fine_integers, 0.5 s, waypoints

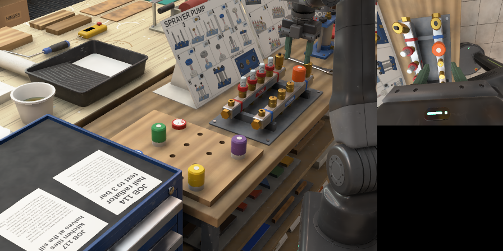R 232 -491 174, 0 -1 -100, -92 38 0, 55. Base. Camera 230 1045 846, 19 -83 -53, -97 -22 0
23217,-49057,17426,17418,-26116,114,5458,0,0,0

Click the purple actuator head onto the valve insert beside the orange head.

29764,-30638,15484,17438,-26134,67,5758,-2,-2,-1
